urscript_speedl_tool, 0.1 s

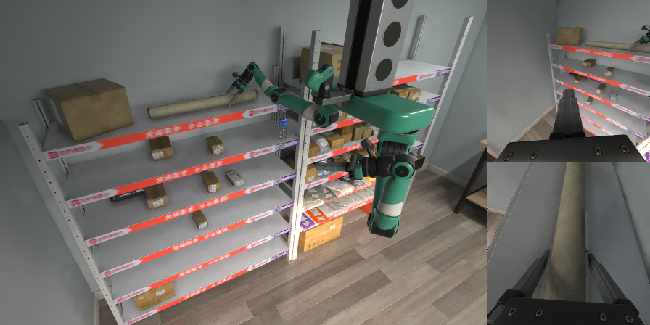R -117 547 1621, -67 73 -12, -42 -25 87, 74. L 245 503 775, -86 26 44, 43 -9 90, 0. Base. Camera 2165, -1 52 85, 100 3 0

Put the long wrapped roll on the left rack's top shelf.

speedl(in_tool([0.000, 0.000, 0.000, 0.00, 0.00, 0.00]), a=5) # right
rq_move(0) # right
speedl(in_tool([0.000, 0.000, 0.000, 0.00, 0.00, 0.00]), a=5) # left
rq_move(128) # left
set_base([0.000, 0.000, 0.00])
